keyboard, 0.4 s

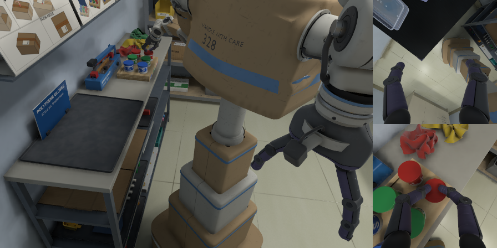R -192 624 1512, -33 76 55, 86 1 51, 14, tips 0 -16 146, 0 15 146. L 184 303 234, 0 100 0, -63 0 78, 126, tips 0 75 146, 0 -74 147. Base. Camera 722, 4 62 79, 100 -6 0

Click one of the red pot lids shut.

R> d1 f11 s2 x1 L> d2 f1 s3
